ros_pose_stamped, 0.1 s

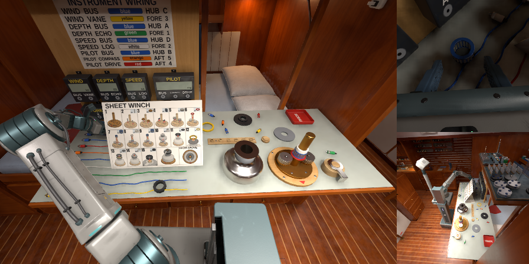R 385 -586 63, -48 -56 -68, -76 65 -1, 66. Base. Head -89 43. Camera -75 67 653, 2 -73 -68, -100 -2 0
pose: {position: {x: 0.3853, y: -0.5865, z: 0.0634}, orientation: {x: 0.381, y: -0.832, z: 0.170, w: 0.365}}
gripper: {position: 0.0655}
base: {forward: 0.0000, left: 0.0000, turn_left: 0.000}
head: {pan: -1.550, tilt: 0.752}

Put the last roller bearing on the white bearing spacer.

pose: {position: {x: 0.3827, y: -0.5904, z: 0.0600}, orientation: {x: 0.381, y: -0.832, z: 0.171, w: 0.365}}
base: {forward: 0.0000, left: 0.0000, turn_left: 0.001}
